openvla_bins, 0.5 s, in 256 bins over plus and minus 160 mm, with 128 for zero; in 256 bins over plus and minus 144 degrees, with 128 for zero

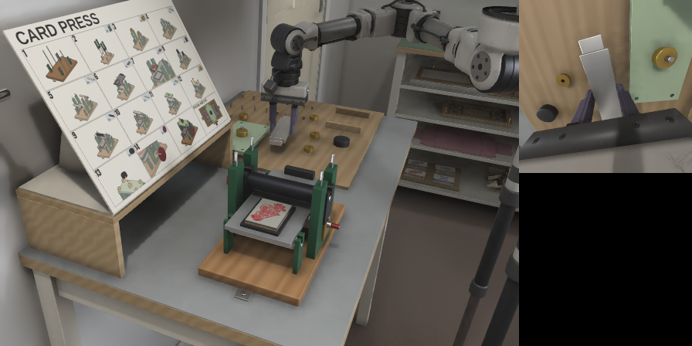R 59 -117 1246, -3 87 49, -97 -15 20, 39. Base. Camera 550, 4 -87 -48

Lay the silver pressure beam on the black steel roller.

125 132 40 129 113 120 59 128 128 128
